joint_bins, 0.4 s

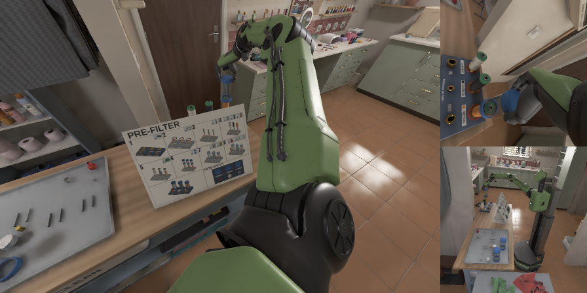R joints -49 126 39 53 100, 560 -629 250, 9 -24 -97, 93 38 0, 51, tips 15 14 124, 24 79 125, 6 79 125, -11 43 56. Torso joints 636. Base. Head -49 48. Camera 102 -59 569, 44 -50 -75, -75 -66 0

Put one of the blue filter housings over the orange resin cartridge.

124 123 148 100 131 94 128 128 128 128 128 128 128 128 128 128 128 128 128 128 128 128 128 128
